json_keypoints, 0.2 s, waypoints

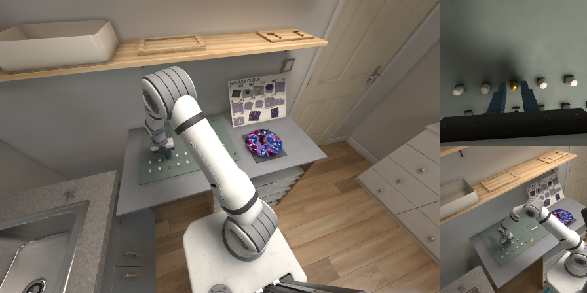R 563 220 33, 0 0 -100, -9 -100 0, 24. Base. Head -21 50. Camera -4 122 705, 60 -23 -76, -36 -93 0
{"arm": {"points": [562.0, 219.3, 152.9, 564.5, 241.7, 33.0, 560.7, 197.5, 32.8]}, "base": [0.0, 0.0, 0.000], "head": [-0.372, 0.869]}

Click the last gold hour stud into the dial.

{"arm": {"points": [562.5, 219.2, 148.5, 564.9, 241.7, 28.6, 561.2, 197.5, 28.5]}, "base": [0.1, 0.0, 0.000]}
